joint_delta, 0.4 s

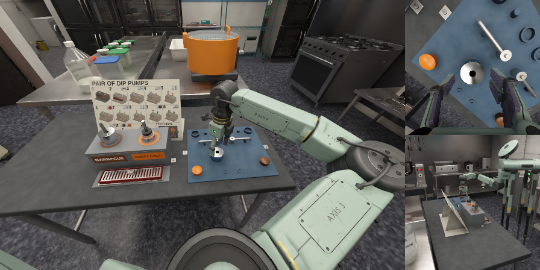R joints 49 99 -79 117 -77 95 0, 640 84 880, 0 0 -100, 94 -33 0, 72. Torso joints 602. Base. Camera 235 25 1336, 69 22 -69, 30 -95 0

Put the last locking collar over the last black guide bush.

R499495490505490494503500
